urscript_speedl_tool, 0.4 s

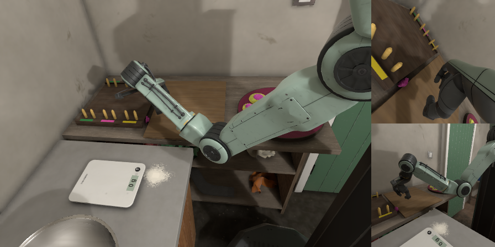R -149 575 778, 29 96 1, -4 0 100, 26, tips 22 25 129, 22 87 130, 8 53 89, -13 48 80. Base. Camera 642, -5 66 75, 100 8 0

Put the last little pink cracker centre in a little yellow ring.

speedl(in_tool([0.101, -0.028, -0.013, 0.08, -0.35, 0.23]), a=5)
rq_move(197)
set_thumb([0.000, 0.000, 0.000])
set_index([0.000, 0.000, 0.000])
set_middle([0.000, 0.000, 0.000])
set_ring([0.000, 0.000, 0.000])
set_base([0.000, 0.000, 0.000])
